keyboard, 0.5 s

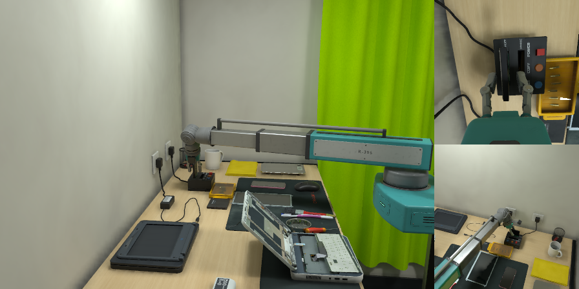R -100 518 1763, 6 91 42, 99 0 -13, 34. Camera 602, 0 22 97, 100 0 0

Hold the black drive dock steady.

> d1 f16 w9 k18 j3 x15
